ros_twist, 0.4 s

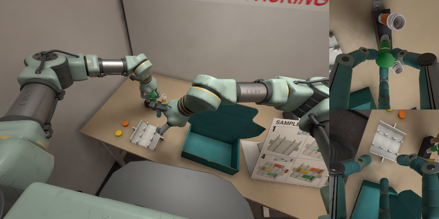R 385 77 241, 13 48 -87, 96 -27 0, 51, tips 0 -34 147, 29 17 146, -29 17 146. L 618 188 153, 31 -5 -95, 93 25 29, 28, tips 0 23 146, 17 -10 145, -20 -12 146. Base. Camera 103 16 665, 63 12 -77, 19 -98 0

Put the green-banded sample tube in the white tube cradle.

right_twist: {linear: {x: 0.000, y: -0.001, z: 0.000}, angular: {x: 0.00, y: 0.00, z: 0.00}}
right_gripper: {position: 0.051}
right_thumb: {thumb_x: 0.000, thumb_y: 0.000, thumb_z: 0.000}
right_index: {index_x: 0.000, index_y: 0.000, index_z: 0.000}
right_middle: {middle_x: 0.000, middle_y: 0.000, middle_z: 0.000}
left_twist: {linear: {x: -0.012, y: -0.001, z: -0.013}, angular: {x: 0.28, y: -0.06, z: -0.90}}
left_gripper: {position: 0.013}
left_thumb: {thumb_x: 0.000, thumb_y: -0.022, thumb_z: -0.017}
left_index: {index_x: -0.022, index_y: 0.012, index_z: -0.023}
left_middle: {middle_x: 0.025, middle_y: 0.011, middle_z: -0.025}
cmd_vel: {linear: {x: 0.000, y: 0.000}, angular: {z: 0.000}}
